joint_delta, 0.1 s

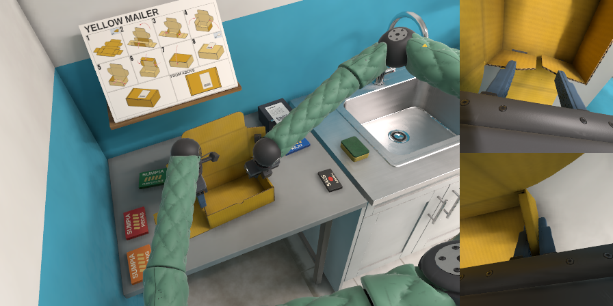R joints 94 3 -111 94 67 -74 107, 741 219 32, 40 -6 -91, -14 -99 0, 9. L joints 57 63 -56 104 76 -96 -63, 742 453 86, 2 0 -100, -99 15 -1, 62. Torso joints 743. Base. Camera 70 628 956, 64 -30 -71, -52 -84 -12

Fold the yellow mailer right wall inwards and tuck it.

R499501498502499500500491 L495499496497498503499502 T499
